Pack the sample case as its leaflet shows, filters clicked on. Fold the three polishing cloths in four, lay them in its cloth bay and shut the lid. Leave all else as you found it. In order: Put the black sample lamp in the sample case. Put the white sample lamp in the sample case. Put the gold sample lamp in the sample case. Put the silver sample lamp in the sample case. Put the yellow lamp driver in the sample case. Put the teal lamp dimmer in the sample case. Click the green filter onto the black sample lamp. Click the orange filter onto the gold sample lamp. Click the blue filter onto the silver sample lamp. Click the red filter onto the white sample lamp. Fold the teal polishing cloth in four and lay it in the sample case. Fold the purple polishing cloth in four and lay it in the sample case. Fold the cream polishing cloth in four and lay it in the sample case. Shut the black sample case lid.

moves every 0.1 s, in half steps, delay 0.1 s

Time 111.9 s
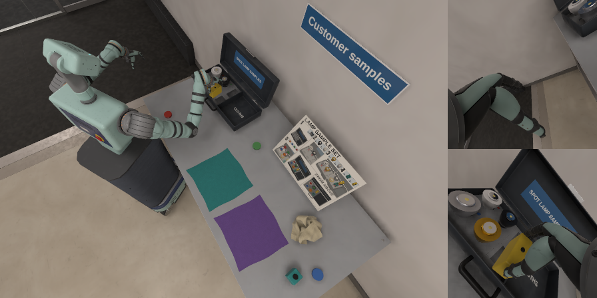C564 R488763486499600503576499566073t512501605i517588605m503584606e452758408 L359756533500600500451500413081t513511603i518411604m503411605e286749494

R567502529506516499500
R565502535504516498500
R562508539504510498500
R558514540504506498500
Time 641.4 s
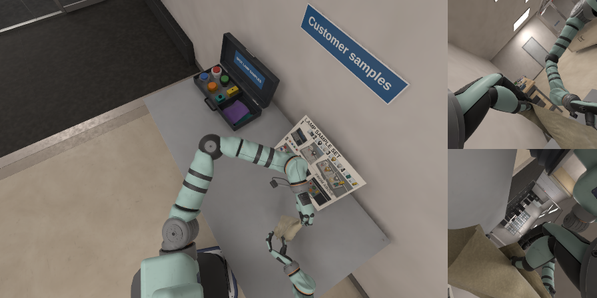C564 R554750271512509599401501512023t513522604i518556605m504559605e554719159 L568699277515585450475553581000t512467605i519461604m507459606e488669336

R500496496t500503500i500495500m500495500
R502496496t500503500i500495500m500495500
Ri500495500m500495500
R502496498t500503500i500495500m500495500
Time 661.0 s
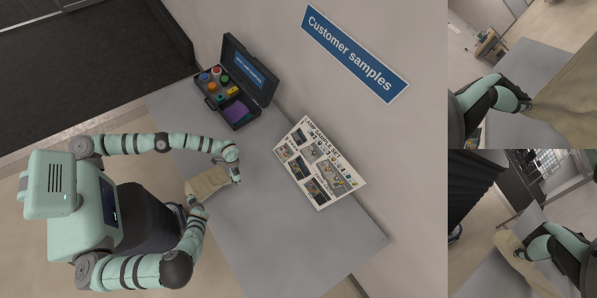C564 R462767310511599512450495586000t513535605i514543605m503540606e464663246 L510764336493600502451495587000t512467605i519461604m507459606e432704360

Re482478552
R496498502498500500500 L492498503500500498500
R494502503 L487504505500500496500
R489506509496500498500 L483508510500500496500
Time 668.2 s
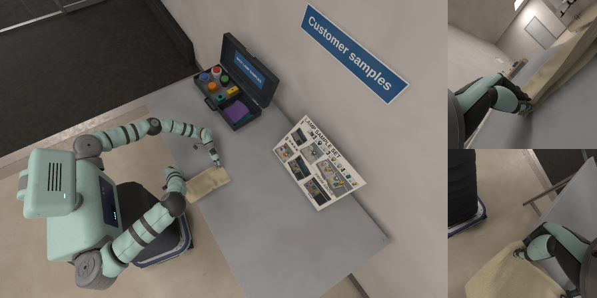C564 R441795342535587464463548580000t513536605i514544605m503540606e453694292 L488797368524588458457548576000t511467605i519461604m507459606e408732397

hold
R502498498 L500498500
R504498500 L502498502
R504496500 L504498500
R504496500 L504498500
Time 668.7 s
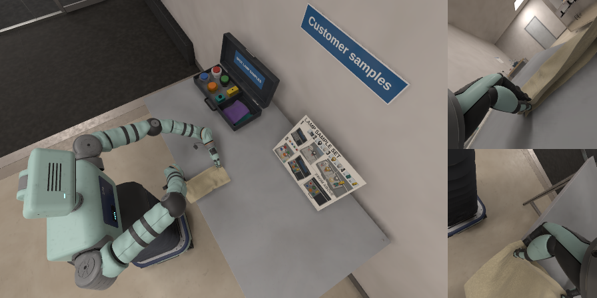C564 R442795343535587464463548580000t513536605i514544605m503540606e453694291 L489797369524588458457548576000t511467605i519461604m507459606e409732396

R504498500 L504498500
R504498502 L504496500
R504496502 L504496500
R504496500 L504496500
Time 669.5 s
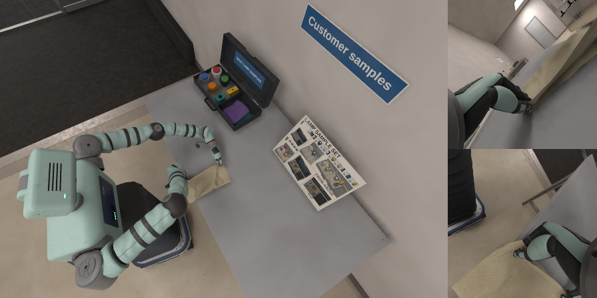C564 R444795344535587464463548580000t513536605i514544605m503540606e453696291 L491797370524588458457548576000t511467605i519461604m507459606e413733390

hold
hold
hold
L496494496
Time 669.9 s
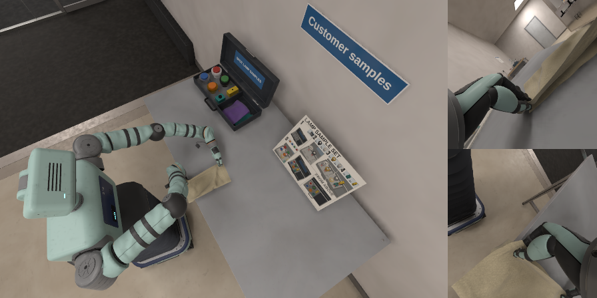C564 R444795344535587464463548580000t513536605i514544605m503540606e454696291 L491797370524588458457548576000t511467605i519461604m507459606e413734390

R496498496 L494492495
R494498495 L492492495
R492498497 L490490495
R492496497 L489490493
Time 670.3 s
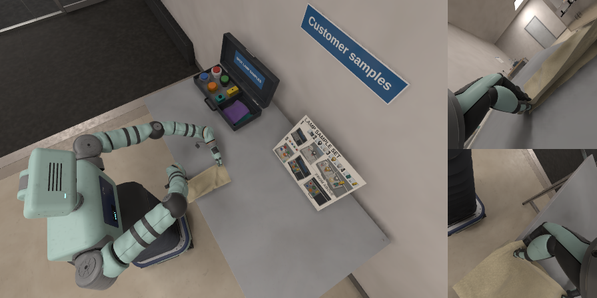C564 R443796344535587464463548580000t513536605i514544605m503540606e453696291 L491796370524588459457548576000t511467605i519461604m507459606e411732393

R492496495 L488494495
R490498495 L489496493
R490500495 L489496493
R490498495 L489496493
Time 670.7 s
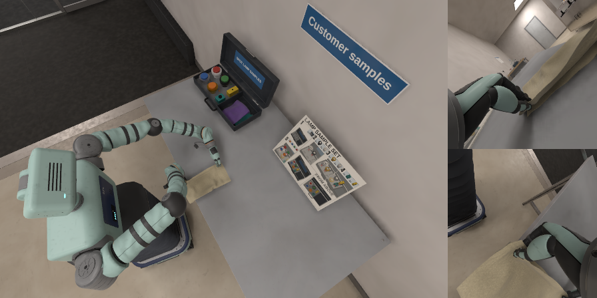C564 R442796344535587464463548580000t513536605i514544605m503540606e453695292 L489796369524588459457548576000t511467605i519461604m507459606e409731397

R490498495 L490496495
L492496495
R496498498 L494496495
hold
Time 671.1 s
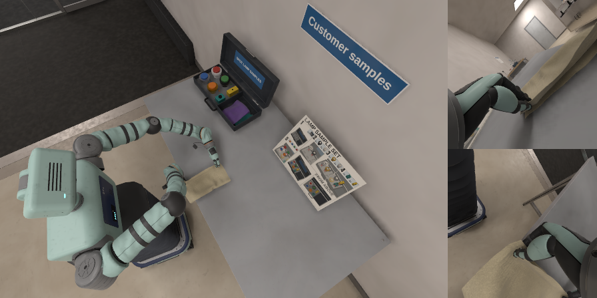C564 R441796343535587464463548580000t513536605i514544605m503540606e452695292 L488796369524588459457548576000t511467605i519461604m507459606e408731398

L496496498
hold
hold
hold
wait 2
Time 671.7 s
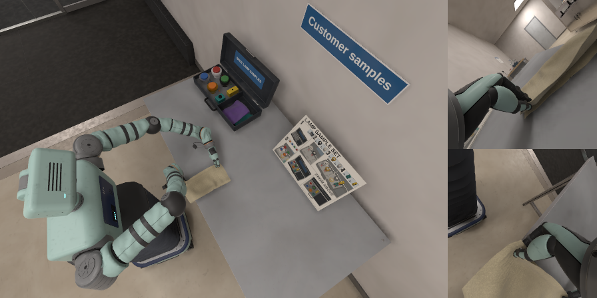C564 R441796343535587464463548580000t513536605i514544605m503540606e452695292 L487796369524588459457548576000t511467605i519461604m507459606e407731398

Rt502518492i502488495m501493496 Lt503480491i497510495m497507496
R496496498t501510496i503492497m500498497 Lt502487495i498504498m497503498
R496494498t500497499i503503500m500507499 L498494498t502500498i500493500m498495499
R498494498502498500500t499499500i502501500m499504499 L498492498t502498499i499495501m500497500
R498494498t499493500i501506500m500510500 L496492498500500502500t503504500i499489501m500492500
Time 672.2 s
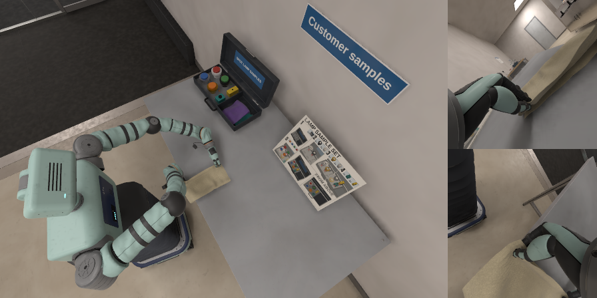C564 R440796343535587465463548580000t513534605i517545605m503543605e453694292 L487796369524588458457548576000t511467604i518458605m503457605e407731398

R498494498t499496500i501503500m500504500 L496492498t502503500m500495500
R498492498t500492500i501508500m500508500 L496492498t501509500i499489500m500491500
R496492498t500498500i500502500m500501500 L498492500t500502500i500498500m500498500
R496494500t500494500i500506500m500506500 L498492500t500506500i500495500m500494500
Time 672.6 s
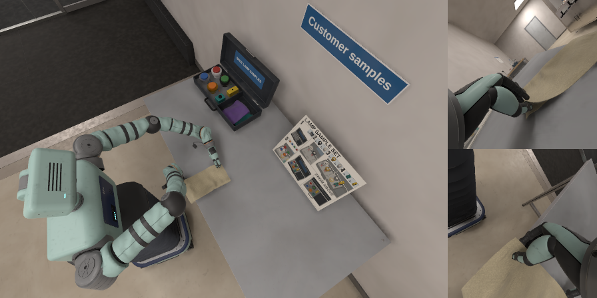C564 R440795344535587465462547580010t512528605i518551605m503551605e453694292 L487795369523588458456548576011t513472604i517448605m503449605e407730399

R498494500t500498500i500502500m500502500 L496492498t500503500i500499500m500497500
R498494500t500493500i500507500m500507500 L496490498t500508500i500494500m500492500
R498492500t500498500i500501500m500502500 L496490500t500502500i500498500m500498500
R496492502t500494500i500506500m500506500 L496492502502500500500t500505500i500495500m500495500
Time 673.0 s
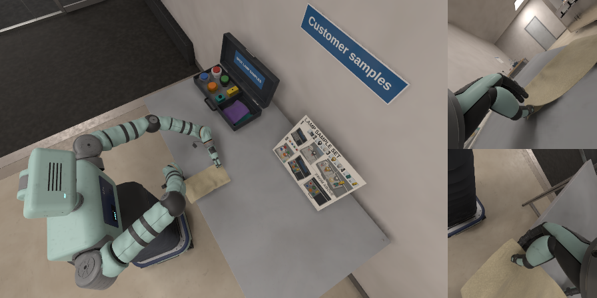C564 R440794344535587465462547580020t512523605i518556605m503555605e452693292 L487794370523588458456548576021t513478604i518444605m503443605e407729400

R494494503502500502500t500498500i500501500m500501500 L493492505t500502500i500498500m500498500
R491494507504500502500t500495500i500504500m500504500 L491492509504500502500t500504500i500496500m500496500
R491494511504500502500t500498500i500501500m500501500 L489494511504500502500t500502500i500498500m500498500
R491492513504498502500t500497500i500503500m500503500 L489492513504500502500t500503500i500498500m500498500
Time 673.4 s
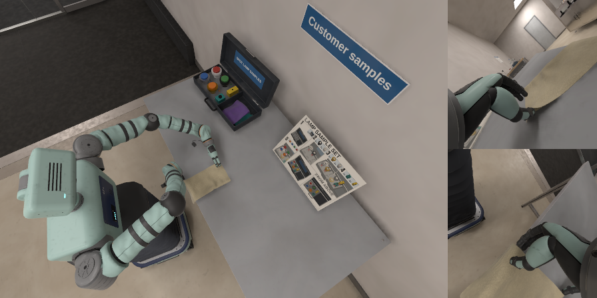C564 R439793346534588467462545580027t512519605i518559605m503559605e452694292 L486793372522589460456546577028t513481604i518440605m503440605e406728402

R491492513504498502500 L489492513504500502500i500498500
R491492511506500503500i500502500m500502500 L491490509504500502500m500499500
R491490509506500503500t501498500 L491490509504500500500m500499500
R491488507506498503500m500501500 L491488509504500500500t500501500
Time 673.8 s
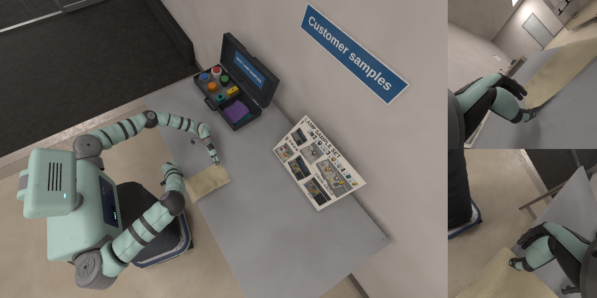C564 R437792349533590470460542582031t512518605i518561605m503561605e452694293 L484792375521590462455543578032t513483604i518438605m503439605e404725405

R493486505508498503500i500501500 L493484505504500502500m500499500
R495484506508500503500 L493482505504500502500
R495482506506500503500 L494482503
R496484504506498503500 L496482504502500502500
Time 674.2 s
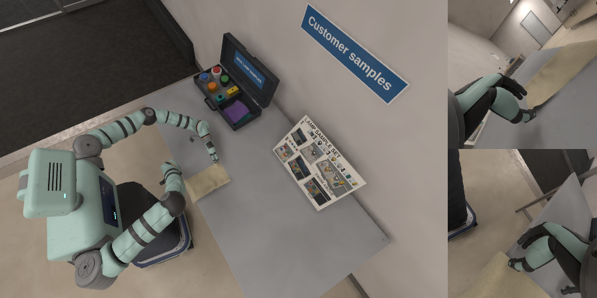C564 R436789351531592474459537583033t513516605i518562605m503562605e453693292 L483789377520591465454540579033t513483604i518438605m503438605e403722407

R496484502506498503500m500501500 L496482504t500501500
R496488500 L496486502502500500500
R498492498 L496490498502500500500
R498494498 L498494498
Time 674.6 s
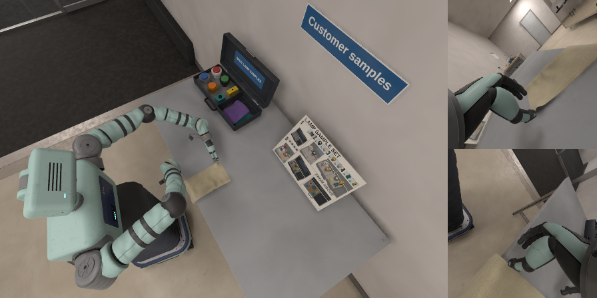C564 R435787352530593477458534584034t513516605i518562605m503563605e454692291 L482787378519592466454539580034t513484604i518438605m503437605e402720408

hold
hold
B499500501
B491496508
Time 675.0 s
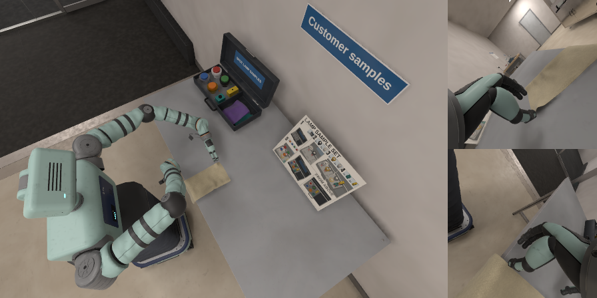C564 R435787352530593477458534584034t513516605i518562605m503563605e453692291 L482787378519592466454539580034t512484604i518438605m503437605e402720408

B480490519
R493494491502500500500 B473486526
B475488523
B486493512
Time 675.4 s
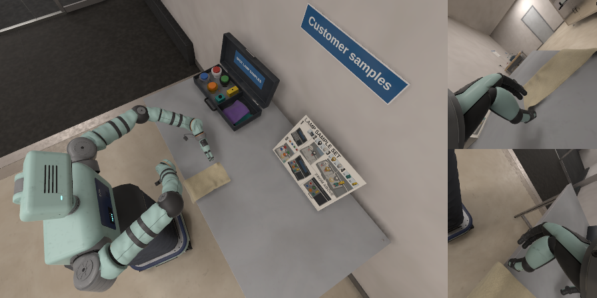C564 R425787349531593479453534581034t513516605i518562605m503563605e446691288 L470787378521592467449539577034t512484604i518438605m503437605e386720403

hold
R515506512
hold
hold
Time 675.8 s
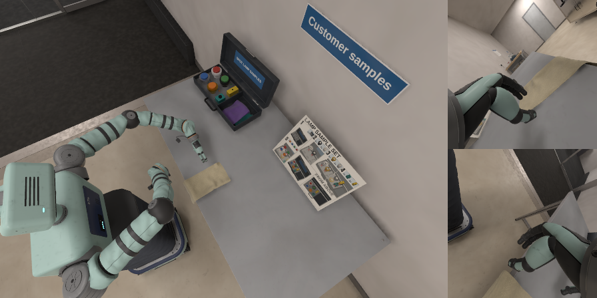C564 R423787349530593480452534581034t513516605i518562605m503563605e446692288 L468787377521592467448539576034t512484604i518438605m503437605e386720401

hold
hold
hold
hold
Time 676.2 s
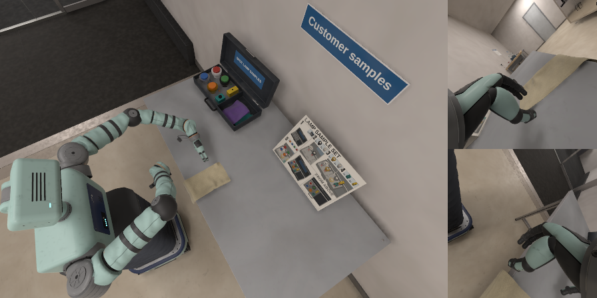C564 R422786348531593480452534581034t513516605i518562605m503563605e446691288 L467786377522592468449539576034t512484604i518438605m503437605e386720402

hold
R507496493502504502500t500499500i500501500 L498494500500498500500i500499500m500499500
R510490485506510503500t500498500i500502500m500501500 L490488497498494500500t500501500i500498500m500498500
R517486474510514505500 L486482495498490500500
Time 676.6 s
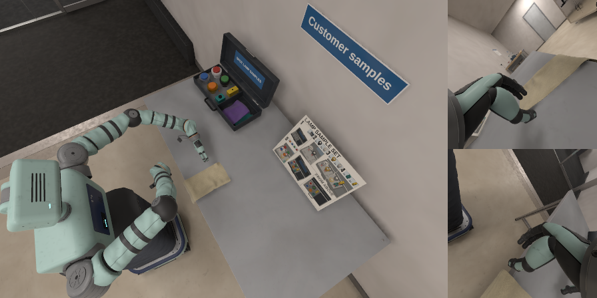C564 R424786348529594480453532582034t513516605i518563605m503563605e447690286 L468786378522592467448539576034t512484604i518437605m503437605e384719403

R523484468511520507500t500498500i500502500m500502500 L485478494496488498500t500503500i500498500m500498500
R528484465511524509500 L483480492496486498500t500502500
R530484465511524509500t500498500i499502500m500502500 L483482492496486500500t500503500i500498500m500498500
R530486467513524509500t500498500 L483480492494486499500i500498500
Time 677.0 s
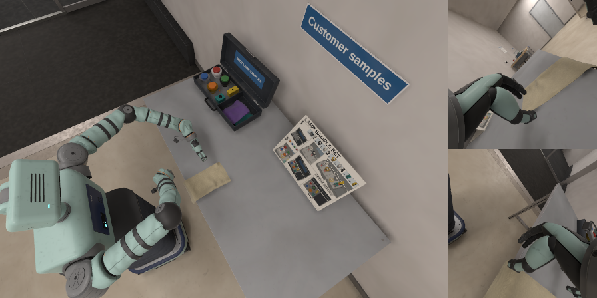C564 R429784342521596484465523591038t513514605i518565605m503565605e454687277 L464783376526591468441541569038t512486604i518435606m503435605e377717408

R528486467513524509500t500498500i500502500m500502500 L483480490494484499500t500502500i500498500m500498500
R528486467513524507500t500498500i500502500m500502500 L483482488496484500500i500498500
R525488469513524507500t500498500 L481484486496486500500t500502500i500498500m500498500
R523490470513524509500t500498500i500502500m500502500 L481486486496486498500i500498500
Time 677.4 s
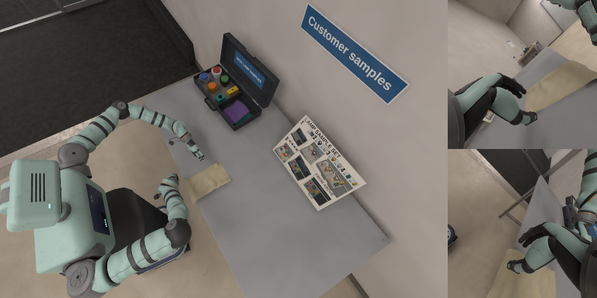C564 R435781335512599491481511598043t513512605i518567605m503567605e463692262 L461779375530590468433544560042t512488604i518433605m503433605e370715411

R521492472513524509500t500498500i500502500m500502500 L481488486494486497500t501502500i500498500m500498500
R519492474513524509500t500498500i500502500m500502500 L481490486494486499500t501502500i500498500m500498500
R519494476513524507500t500498500i500502500m500502500 L482492484496484500500t500503500i500498500m500498500
R516496480513524507500t500498500i500502500 L482494482496484498500
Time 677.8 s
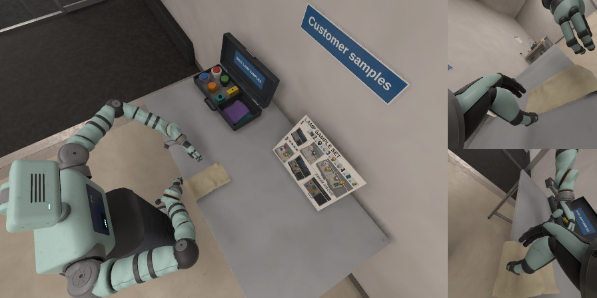C564 R440780330504600499499501600047t512510605i518569605m503569605e467699248 L457777372534588468427547551047t513490604i518431605m503431605e363715413

R512496481515522506500 L480496482496484498500
R510498481518520500500 L478498478496482496500
R510500481521520496500 L478498478497478494500
R508500481521518496500 L479498474497476494500
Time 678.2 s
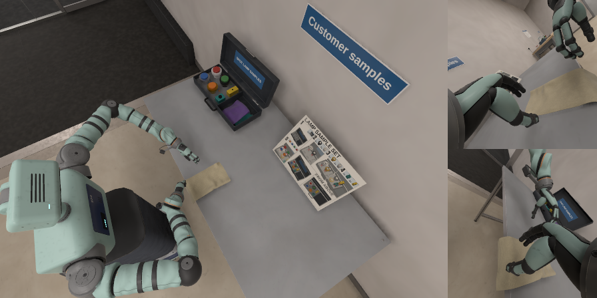C564 R443780327503599511516488598049t512508605i518571605m503570605e467711235 L453777368541587471422550539049t513492604i518430605m503430605e355720414

R508500481523518494500 L479500472497476494500
R508502483523518494500 L479502468497478492500
R508502483521520494500e480556458 L478502465497478492500
R508502485521520494500e478554461 L478504465497476492500
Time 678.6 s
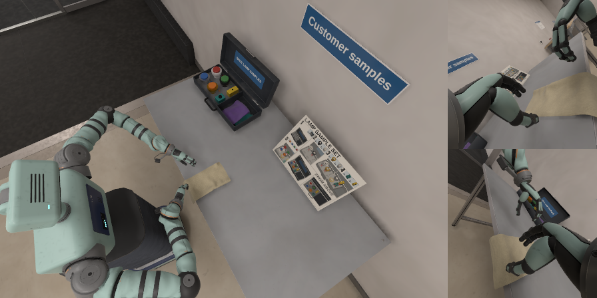C564 R445780323509596526529472592049t512508605i518571605m503570605e464723225 L449778362550584477419554523050t512492604i518430605m503430605e346733411

R506504485523518494500e472558461 L478504463497476492500
R505504486523518494500e468558464 L478504463499478492500
R505504486523520494500e465558468 L478504461499478494500
R503506486523520492500 L478506461497476494500
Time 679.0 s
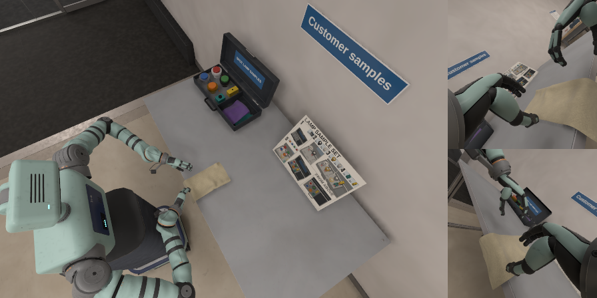C564 R448781321517590540540457581049t512508605i518571605m503570605e457736217 L445779355558580485420559508050t512492604i518430605m503430605e339747402

R501506488521518492500 L480508462497476492500
R501506490521518494500 L480508462497476492500
R499508492523520494500 L480508464497476494500
R497510494523520494500 L479508466499478494500e475550429
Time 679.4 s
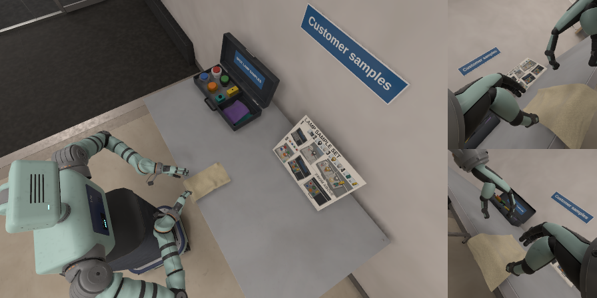C564 R449783319527582551549443566050t512508605i518571605m503570605e448748212 L441781348564577494423563492050t512492604i518430605m503430605e332762387

R496510496521518494500 L479512466499478492500e475544429
R494516495517510492500 L481518468499486488500e471534437
R488526495515504488500 L483528472504496484500e467522446
R482538496514502485500 L483540472504500482500e469516450
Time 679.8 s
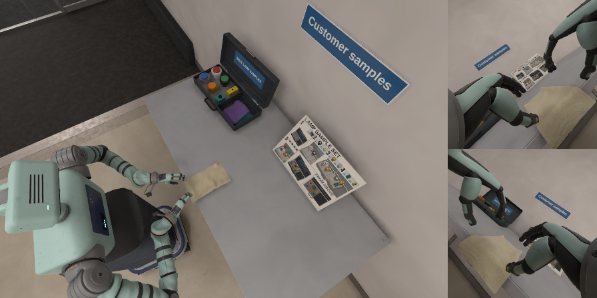C564 R448786318537572559552432552050t512508605i518571605m503570605e440756210 L437785341570572502430569482050t512492604i518430605m503430605e326770373

R476546495513500487500 L481550472504500482500e475514455
R476546495511498489500 L483550474504500484500
R478540496509500489500 L486544478505502486500
R484528496507500493500 L492532483503502490500
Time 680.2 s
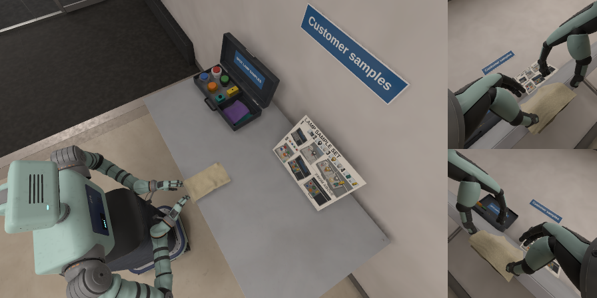C564 R444796317543563565545423545050t512508605i518571605m503570605e432762211 L434795335578563505439577484050t512492604i518430605m503430605e322772365

R488518499504498496500 L495518491501500492500
R492508499e501502506 L496506496
L498500498
hold
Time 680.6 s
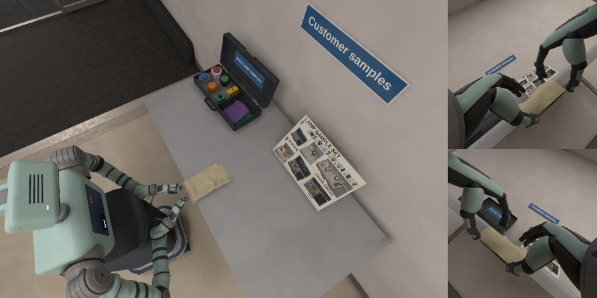C564 R442800317545559567542420543050t512508605i518571605m503570605e431763212 L433799333581559505442580485050t512492604i518430605m503430605e323773364

hold
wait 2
R500496500
L498498502
R500498500
